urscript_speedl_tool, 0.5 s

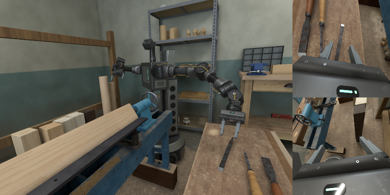R -304 152 1527, -5 61 -79, -98 13 17, 110. L 383 364 668, -43 71 -56, -79 0 61, 50. Camera 1082, -1 23 97, 100 6 0

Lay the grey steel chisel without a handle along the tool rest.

speedl(in_tool([-0.030, 0.005, 0.022, 0.00, 0.00, 0.00]), a=5) # right
rq_move(0) # right
speedl(in_tool([-0.026, 0.000, 0.027, 0.00, 0.00, 0.00]), a=5) # left
rq_move(139) # left
